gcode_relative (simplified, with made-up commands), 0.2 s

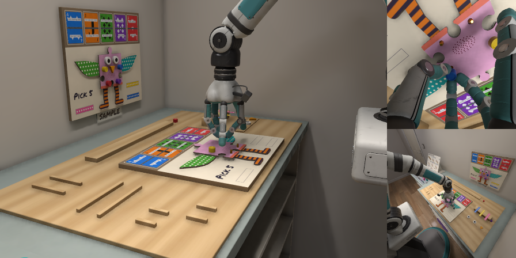R 499 -41 59, 0 0 -100, 100 0 0, 14, tips 0 -15 146, 97 -32 142, 8 12 146, -9 13 146, -90 -30 145. Base. Camera 174 867 336, 40 -88 -27, -91 -42 0

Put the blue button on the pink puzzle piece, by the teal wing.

G91 G1 X0.6 Y1.2 Z-5.0 A0.0 B0.0 C0.0 S0.3
